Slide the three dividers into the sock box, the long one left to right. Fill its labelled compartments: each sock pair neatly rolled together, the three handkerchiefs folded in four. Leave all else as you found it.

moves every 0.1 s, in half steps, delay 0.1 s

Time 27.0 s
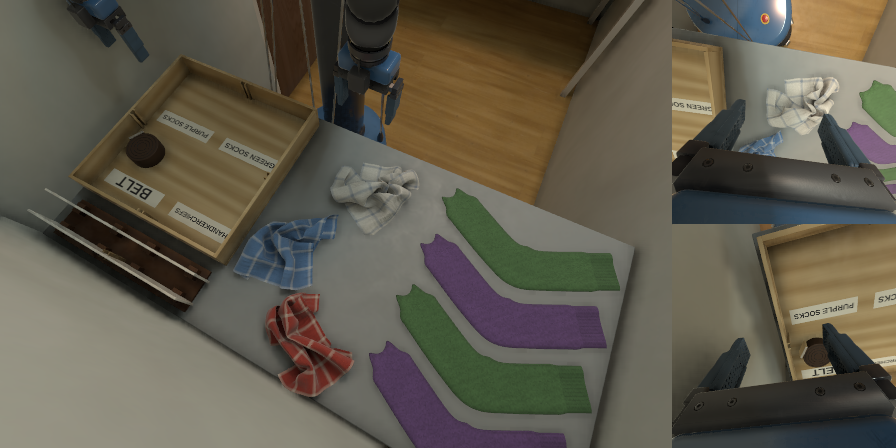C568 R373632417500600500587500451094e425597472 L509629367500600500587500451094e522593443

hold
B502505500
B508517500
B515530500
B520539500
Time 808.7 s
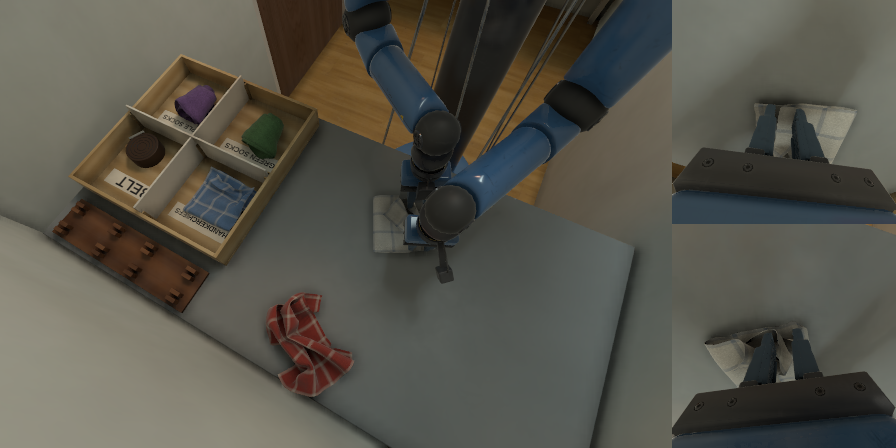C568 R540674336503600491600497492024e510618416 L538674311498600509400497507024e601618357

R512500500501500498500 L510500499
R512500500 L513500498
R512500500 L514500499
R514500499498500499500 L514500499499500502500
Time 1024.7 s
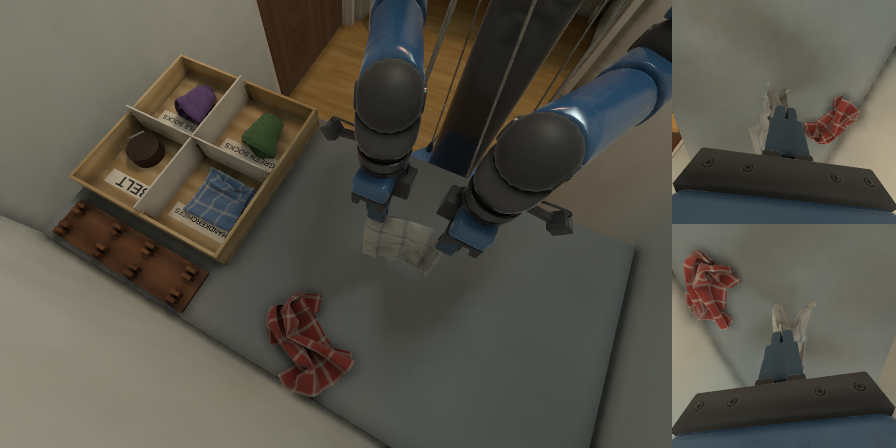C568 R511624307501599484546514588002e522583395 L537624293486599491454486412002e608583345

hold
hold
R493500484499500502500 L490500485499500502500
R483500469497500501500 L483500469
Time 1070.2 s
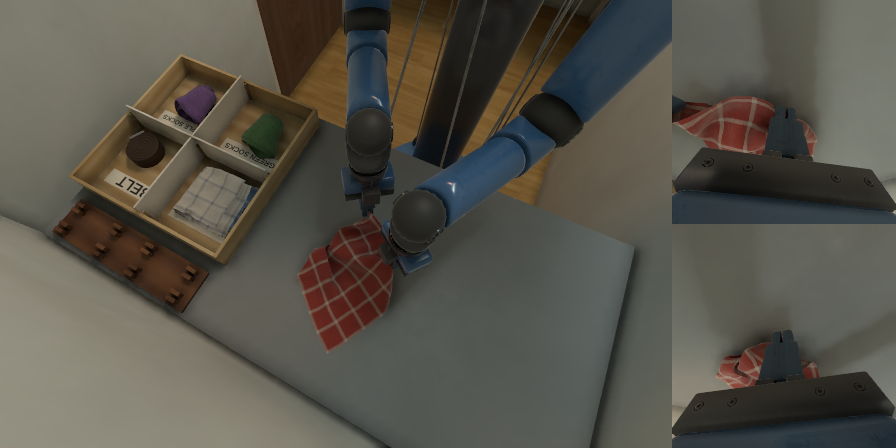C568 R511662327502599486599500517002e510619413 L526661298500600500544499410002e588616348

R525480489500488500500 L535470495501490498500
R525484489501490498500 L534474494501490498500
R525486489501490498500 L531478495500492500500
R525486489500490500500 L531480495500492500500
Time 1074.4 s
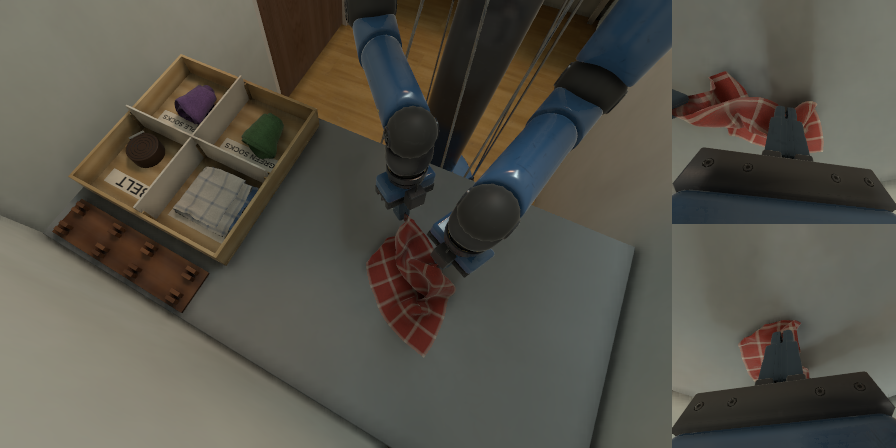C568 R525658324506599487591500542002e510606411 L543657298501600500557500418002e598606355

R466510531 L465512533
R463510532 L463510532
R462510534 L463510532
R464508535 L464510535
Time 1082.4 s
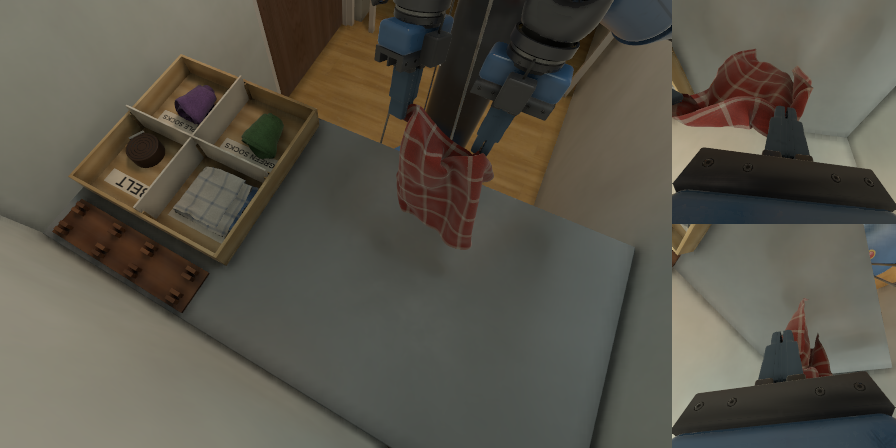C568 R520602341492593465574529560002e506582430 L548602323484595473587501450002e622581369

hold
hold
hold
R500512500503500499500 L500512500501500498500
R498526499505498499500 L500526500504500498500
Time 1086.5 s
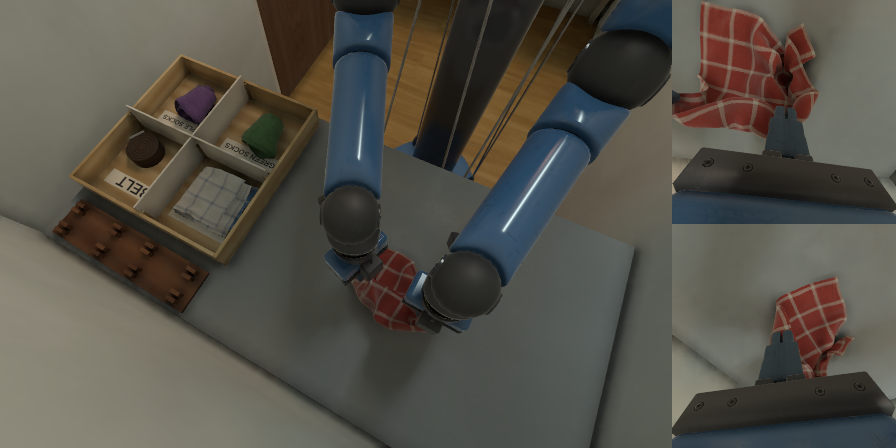C568 R504651289507599492575500567002e506572371 L533651272500600500586500450002e581576333

R475524472487500506500 L475542479486500508500
R473526471484500507500 L474544478483500509500
R475522472483500509500 L477538480482500511500
R480516479482500511500 L484528484484500512500
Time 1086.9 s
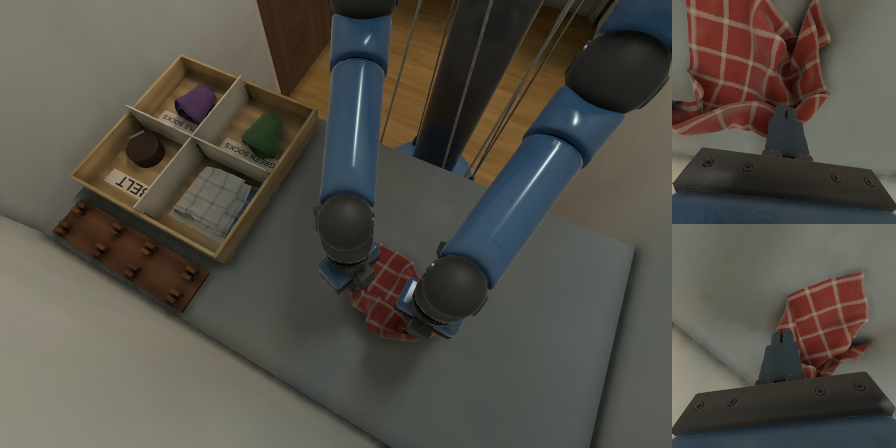C568 R499656283502599483574510566002e505571368 L528660267495599490586500450002e579575332

R489508487485500510500 L488516489485500510510
R496504495 L496506495490500506509
hold
hold
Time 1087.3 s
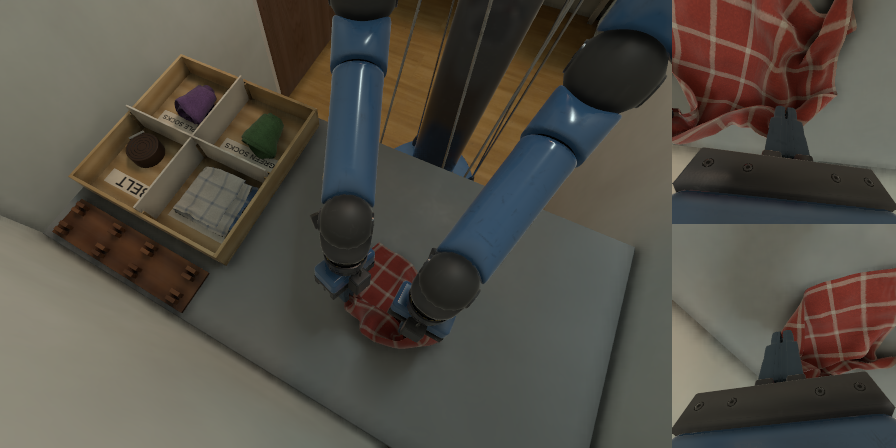C568 R497658281497597475574519565002e506571369 L526663265489598482586500450002e580576333

hold
hold
R500498500 L500500500500500500510
hold
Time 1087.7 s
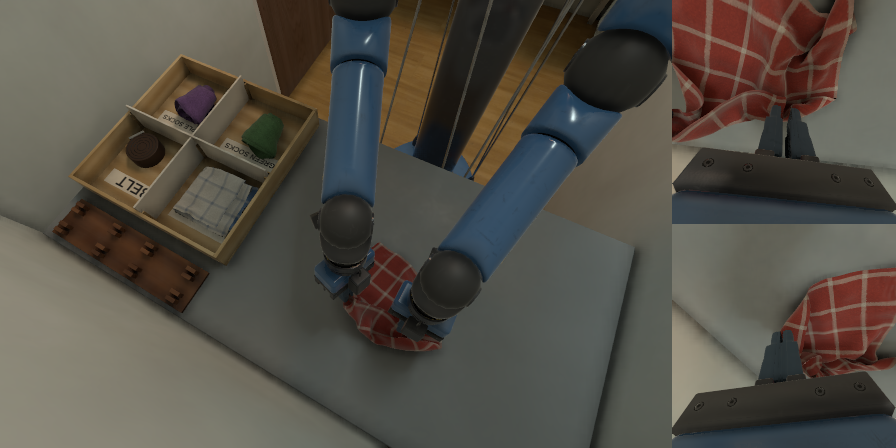C568 R497658281497597475574519565002e506571369 L526663265489598482586500450011e580576333

hold
hold
L500498500500500500511
hold
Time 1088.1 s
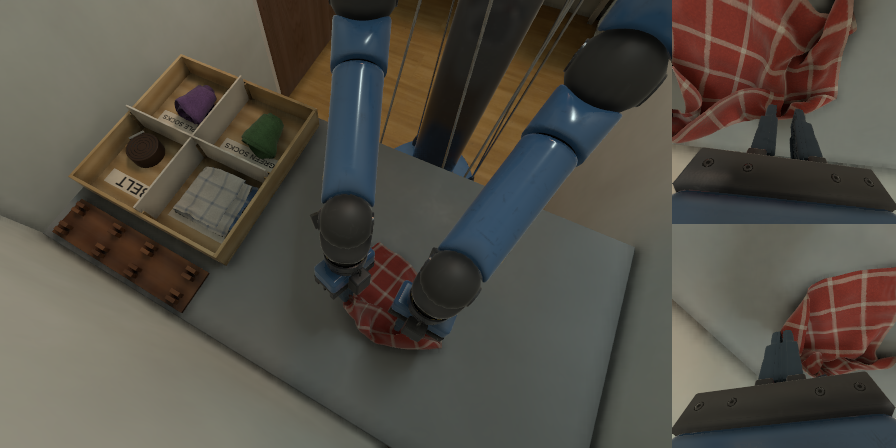C568 R497658281497597475574519565002e506571369 L526663265489598482586500450028e580576333

hold
hold
R500500500497500501500 L501498503501500498500
R493500500495500501500 L504490509504502498500
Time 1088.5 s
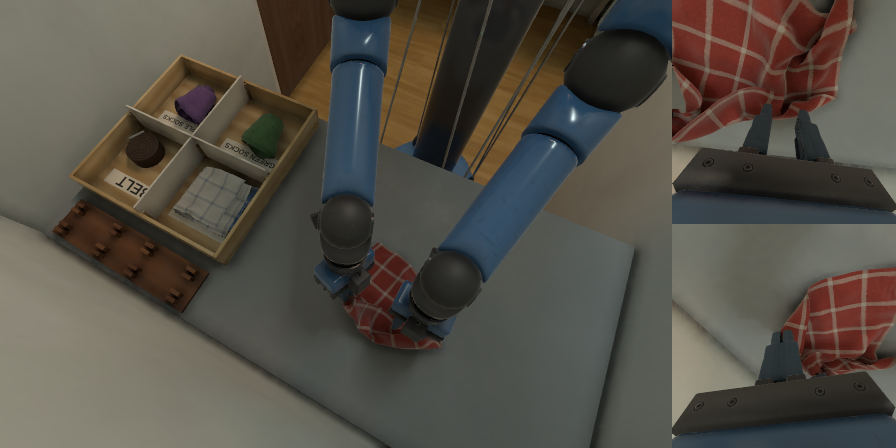C568 R497658281497597474574520565002e506572370 L526663266490598482586500450032e580576333

R486502501493498500500 L511478518506504497500
R477504500493498500500 L518466529507504495500
R471504502492500502500 L520462537507502495500
R473502503492500502500 L521466540507502495500
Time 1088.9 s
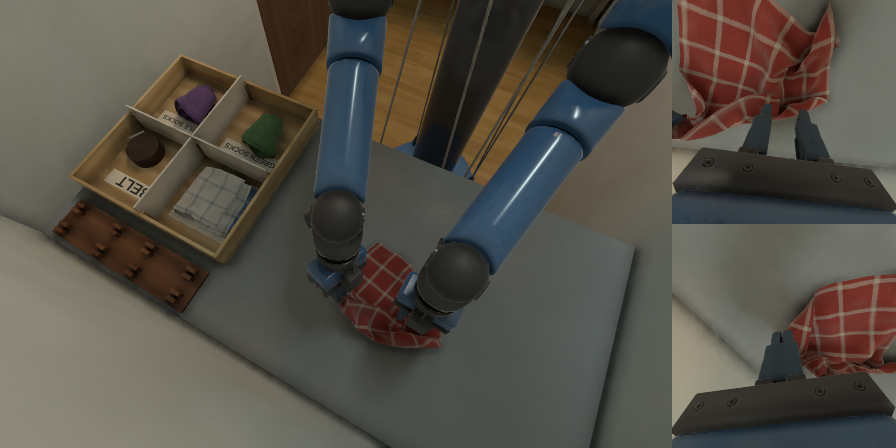C568 R492659281496595469573524564002e504573372 L529656271492599487585500448032e584578338

R476502502492500502500 L522476543508504493500
R480504502 L515492546507504495500
R485504503496498500500 L505506551506504497500
R487504502 L493514560506504497500
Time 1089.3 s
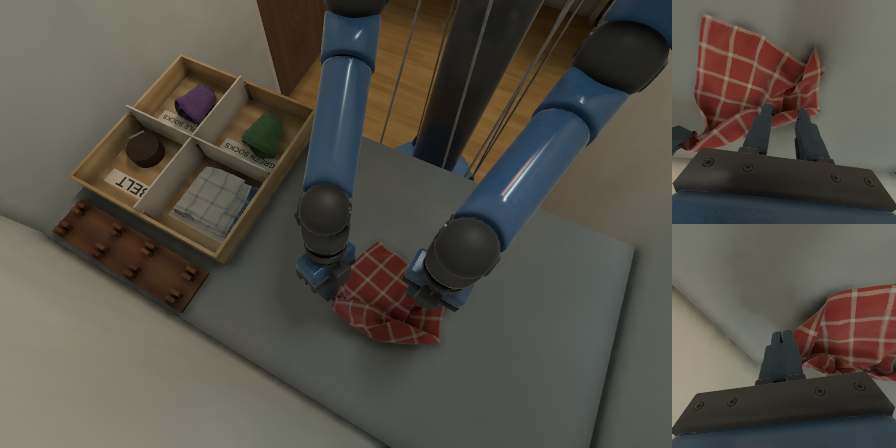C568 R487660281496594465572527563002e503574375 L532654281495600492584500445032e588581344

R489504503497500501500 L483520569507504495500
R492502502496500500500 L476522569506504497500
R494502503 L473524567506504497500
R494502503496500500500 L472524560506506497500
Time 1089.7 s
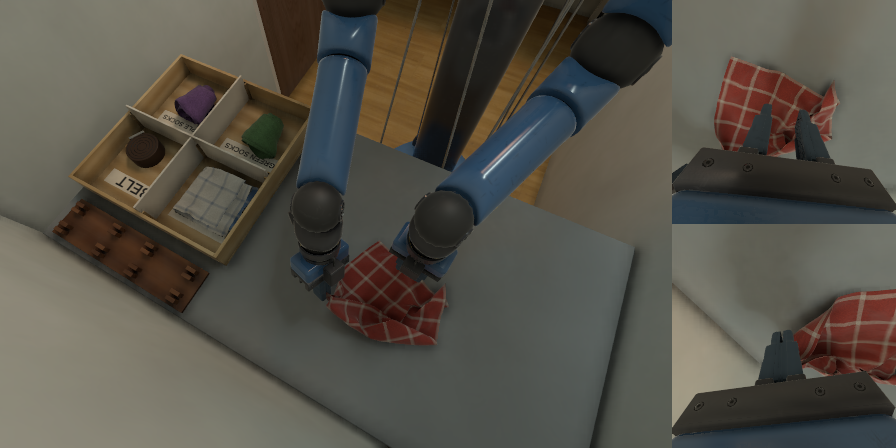C568 R485661282496593463572528563002e502574376 L528659296498600497582500443032e588581348

L475524548506506497500
L477524535
L480522527
L480520523500502500500
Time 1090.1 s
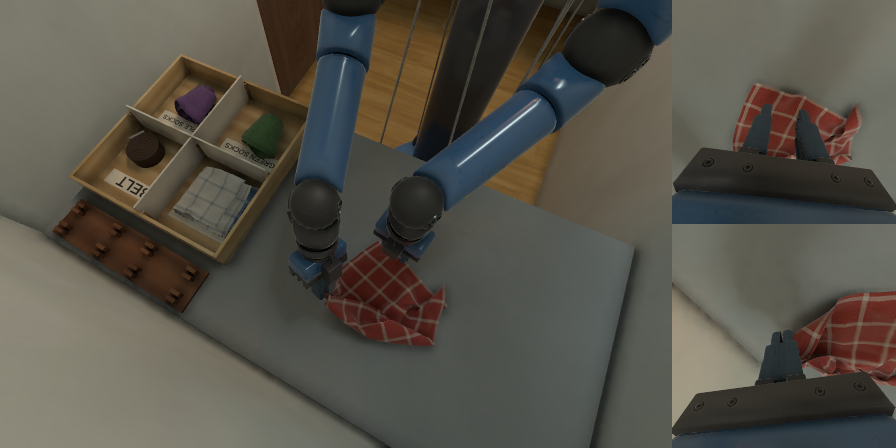C568 R485661282496592461572529562002e502575377 L523664305500600500580500440032e585581348

L482522519
L484522516
L488520514
L492512507
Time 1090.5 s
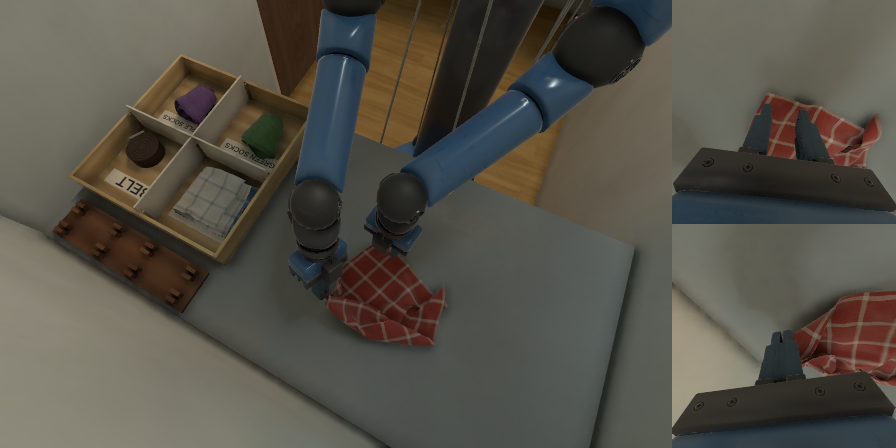C568 R485661282496592461572529562002e502575376 L519669309500600500580500440032e582580347

hold
hold
hold
hold
L500506500500512500500
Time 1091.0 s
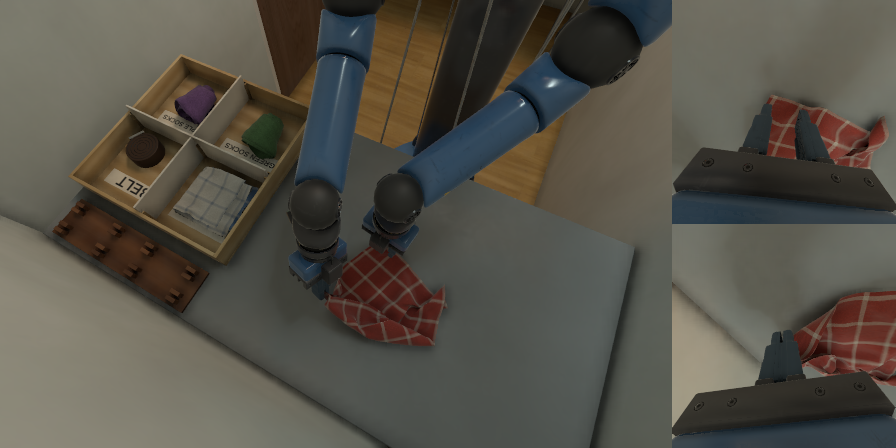C568 R485661282496592461572529562002e502575377 L519670309500600500580500440032e581580347

L501512498500522500500
L501516498502526501500
L501516498502524501500
L503514499500514500500
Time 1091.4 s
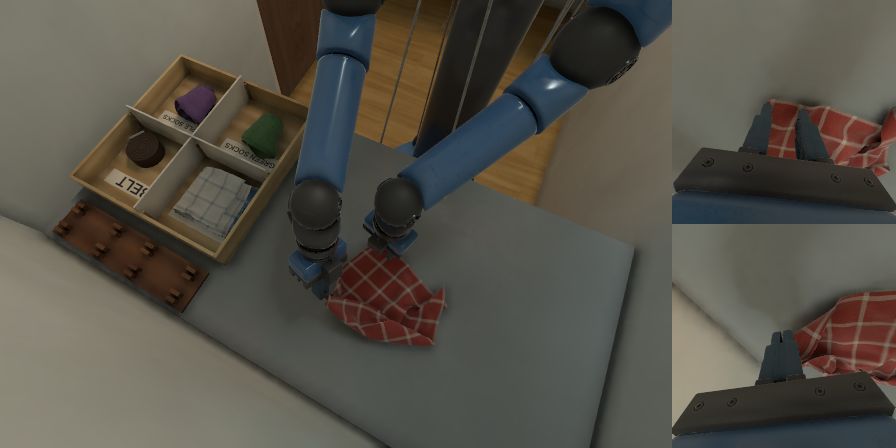C568 R485661282496592461572529562002e502575377 L519673308500600501568501427032e580579346

L500512500
L499512502
L500512500
L500508500
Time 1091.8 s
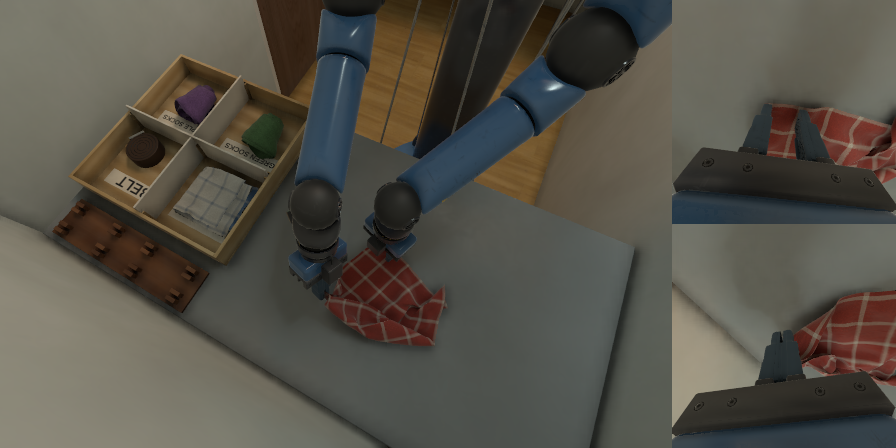C568 R485661282496592461572529562002e502575376 L519676308500600500566500425032e578579345

hold
hold
L502500501
L502502501
L500504500
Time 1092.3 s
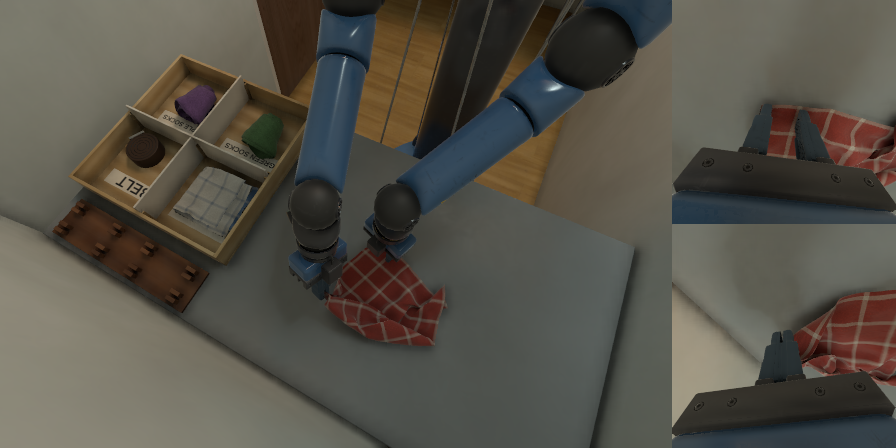C568 R485661282496592461572529562002e502575377 L519677308500600500566500425032e578578345

L500506500
L500506500
L498504499
L500506500
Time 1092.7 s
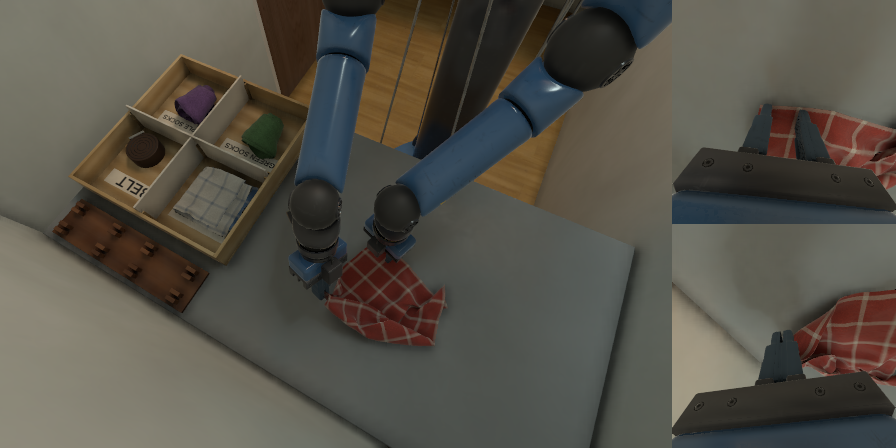C568 R485661282496592461572529562002e502575377 L519678308500600500567500425032e577578344

hold
R498500499 L501506503500500500493
hold
L497506505500500500490
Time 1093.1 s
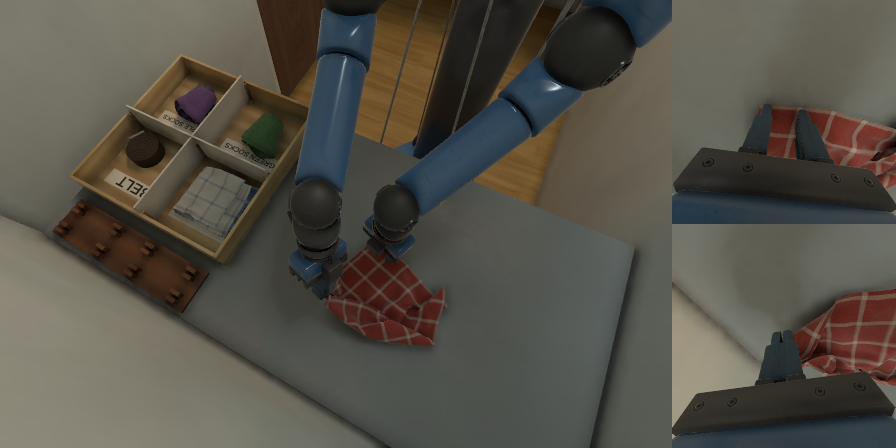C568 R485661282496592461572529562002e502575376 L519678308500600500567500425032e577578344

L496506507
L499504506500500500490
L499506506500500500490
L498506508500500500493
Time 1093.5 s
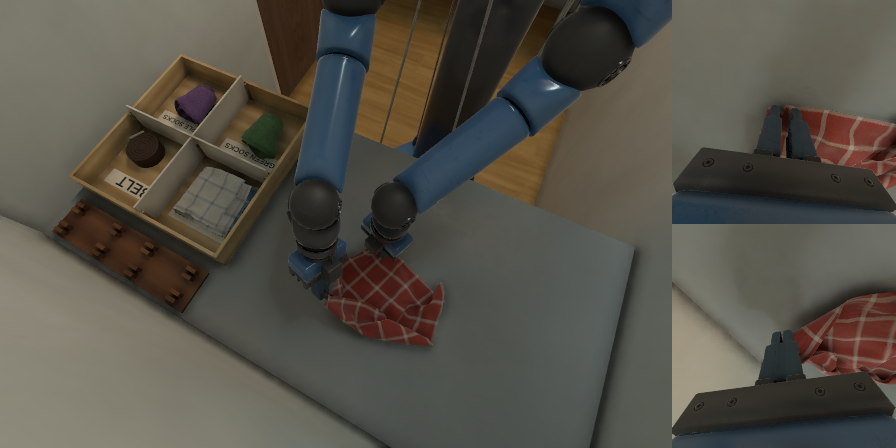C568 R485661282496592461572529562002e502575376 L517678309500600500566500425013e577578345

L497506510500500500494
L497506510501500498495
hold
hold
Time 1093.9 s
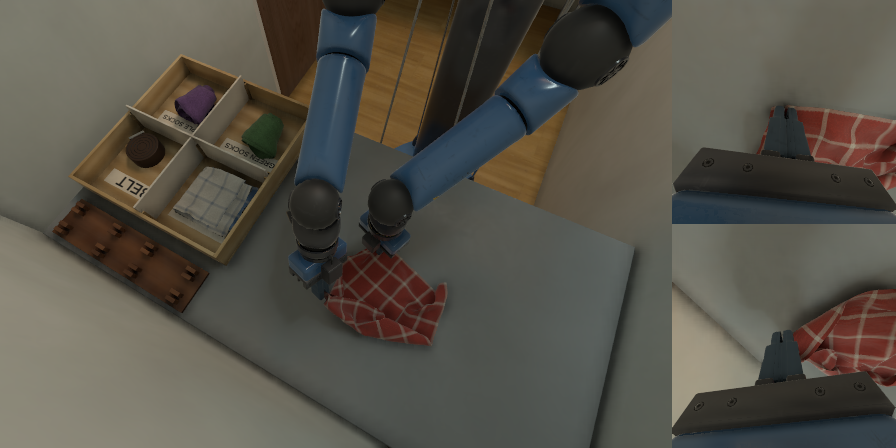C568 R485661282496592461572529562002e502575376 L516678311500600500566500425004e576578345

hold
hold
hold
hold
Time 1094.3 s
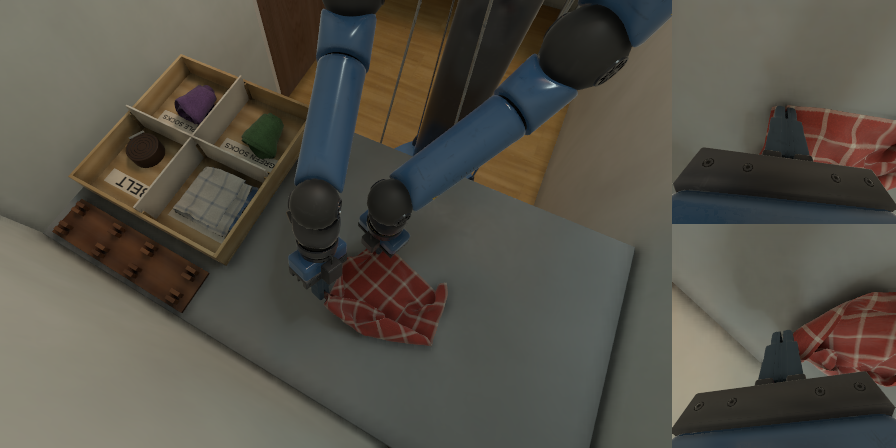C568 R485661282496592461572529562002e502575376 L516678311500600500566500425002e576578345

hold
R500498500 L503504502
R501494503 L503494502
R501490503501502498500 L505482503500502500500
R501482505503504499500 L506472501500504500500
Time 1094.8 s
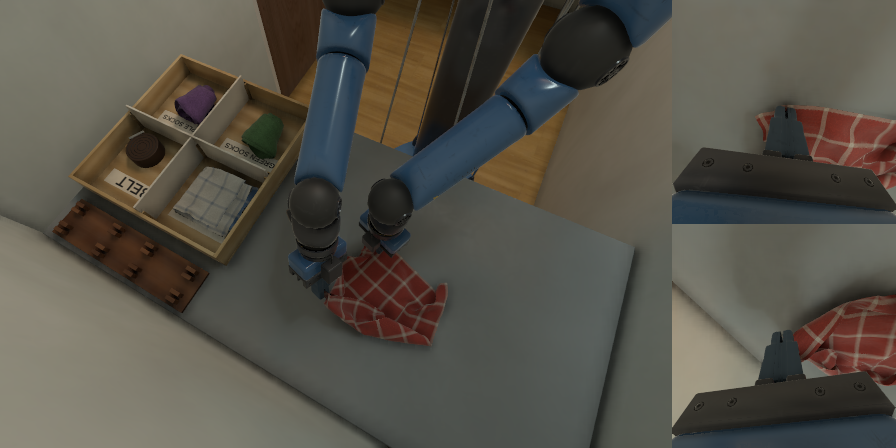C568 R485660282496592462573529562002e502575377 L517676311500600500566500425002e578579346

R501476510503506499500 L510464503500506500500
R502470517504508498500 L515458502500512500500
R501464522504508498500 L521452500499520502500
R498456527504508498500 L525446501497522501500
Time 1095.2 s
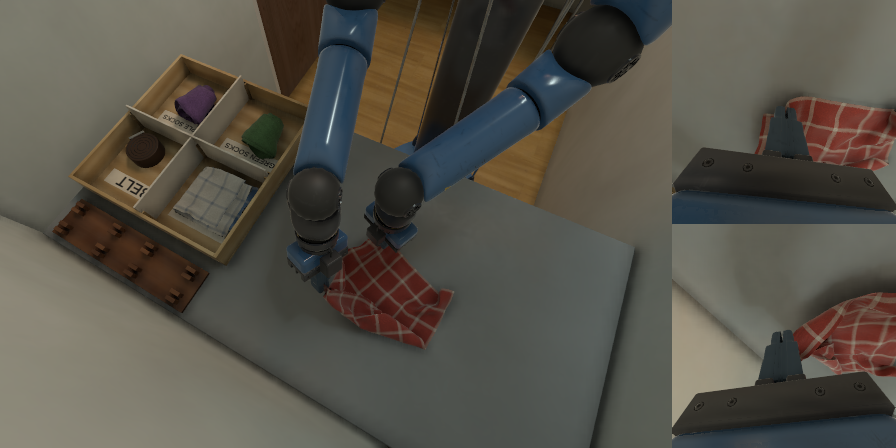C568 R485653286496593464577526559002e503577382 L520667311499600499558500419002e585581350

R498450536504510498500 L532442500497522501500
R499446541504510498500 L535442499497522501500
R503446543503510499500 L538442499497524501500
R509448544503510499500 L539442500496528500500
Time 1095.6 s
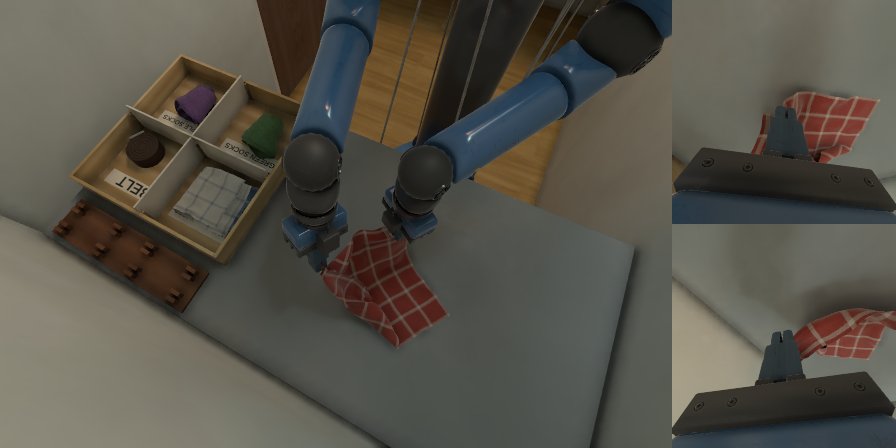C568 R485641294494594467581524553002e505580392 L527654311498600498544499410002e595583355

R512450546503508499500 L539446500493530500500
R514450552504508498500 L542448499493530500500
R516452556504510498500 L546448501493530500500
R520452558503510499500 L547448502493530500500
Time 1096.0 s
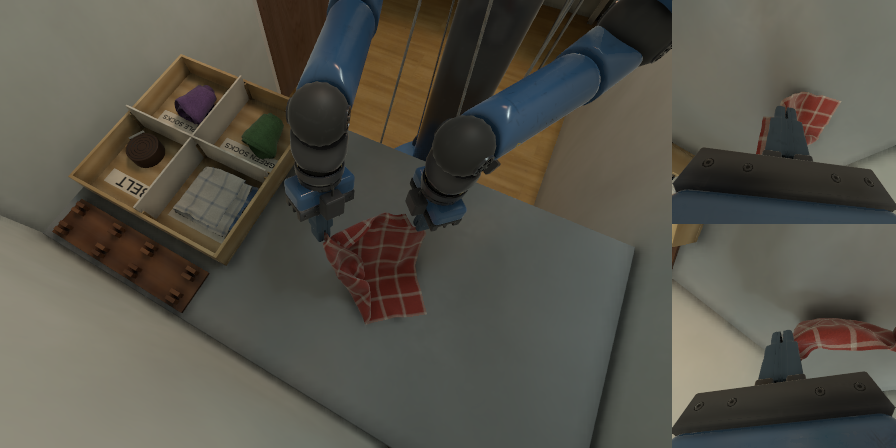C568 R488630306493595469585522548002e508583402 L536642311496600493522494403002e604583361

R522452559503508499500 L546450501493530500500
R523454557501508498500 L543452502491532499500
R525458553501510498500 L543454502492530498500
R529462549501510498500 L541458501494528499500
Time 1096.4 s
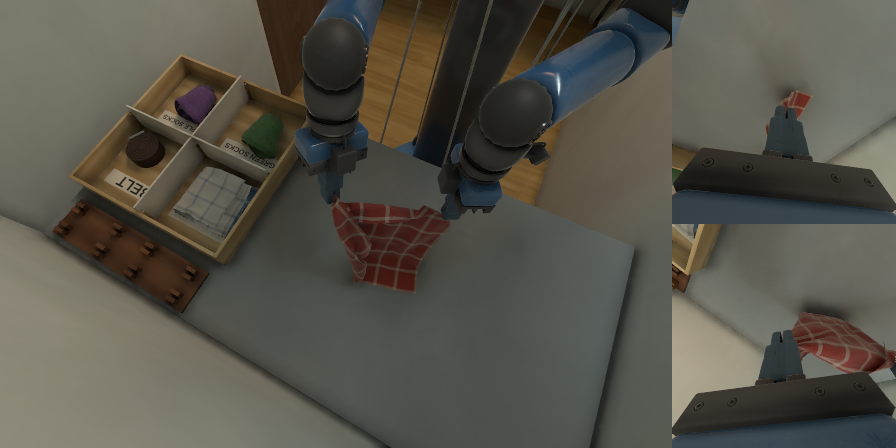C568 R493620318492595470588521542002e510583412 L546631312493599488499488401002e612583368

R533464547501508498500 L541460501494526499500
R537464544500506500500 L539460500492524498500
R540466542498506499500 L539460500492524498500
R542468538498506499500 L538464501492524498500
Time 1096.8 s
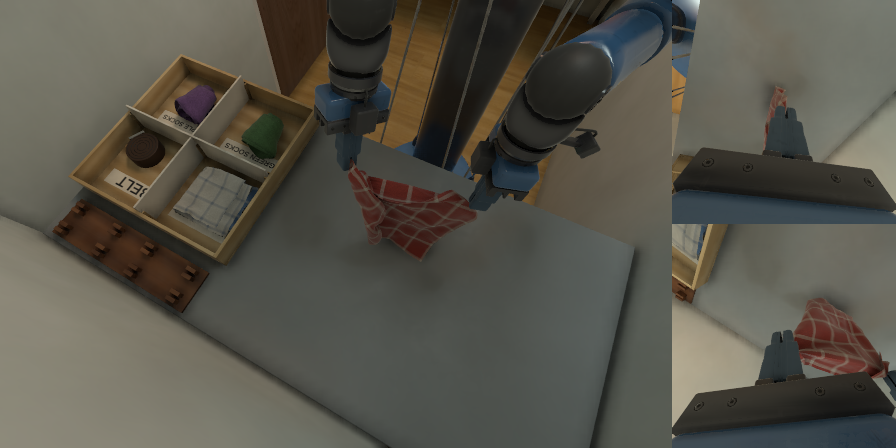C568 R501612328491595470591521537002e510583421 L555622312491598485480483404002e617581373

R541470537500506500500 L535468499494524499500
R537476533500506500500 L531472499494524499500
R532480528498508499500 L527478502492524498500
R527484525498506499500 L522484501494518499500
